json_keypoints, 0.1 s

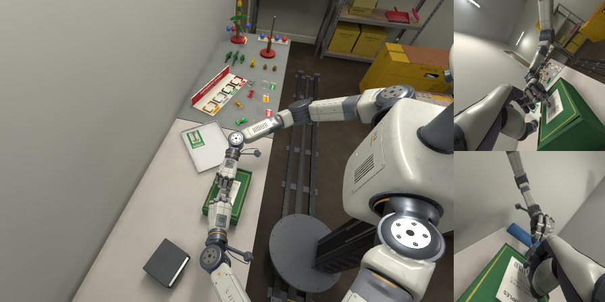R 502 108 97, -9 61 -79, -11 78 62, 0, tips 21 44 80, 17 48 124, 6 44 74, -10 40 66, -22 38 60. L 493 191 149, 38 -50 -78, -7 83 -56, 20, tips 15 -29 124, 24 -64 125, 6 -65 126, -10 -40 66, -21 -39 59. Base. Camera 372 459 909, 21 -55 -81, -92 -39 2
{"right": {"points": [512.4, 34.6, 191.3, 503.0, 100.3, 90.9, 500.8, 115.9, 103.2], "thumb": [21.2, 44.4, 80.1], "index": [17.2, 47.8, 124.5], "middle": [6.3, 43.7, 74.2], "ring": [-10.1, 40.2, 66.0], "little": [-22.1, 38.3, 59.5]}, "left": {"points": [447.8, 250.8, 242.4, 492.1, 207.8, 137.6, 494.8, 174.6, 160.1], "thumb": [14.5, -29.3, 124.0], "index": [24.0, -64.3, 125.1], "middle": [5.8, -64.7, 125.5], "ring": [-9.6, -40.4, 65.9], "little": [-21.5, -39.4, 59.2]}, "base": [0.0, 0.0, 0.000]}

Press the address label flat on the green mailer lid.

{"right": {"points": [510.9, 46.8, 175.3, 501.7, 112.6, 74.9, 499.5, 128.2, 87.2], "thumb": [21.1, 44.5, 80.4], "index": [16.9, 47.7, 124.8], "middle": [6.2, 43.4, 74.3], "ring": [-10.0, 40.1, 66.6], "little": [-22.1, 38.4, 59.4]}, "left": {"points": [447.6, 251.2, 242.4, 491.9, 208.3, 137.5, 494.6, 174.8, 160.2], "thumb": [14.2, -29.5, 123.8], "index": [24.0, -63.9, 125.2], "middle": [5.8, -65.0, 125.7], "ring": [-9.6, -40.4, 65.7], "little": [-21.3, -39.3, 59.2]}, "base": [0.0, -0.1, 0.000]}
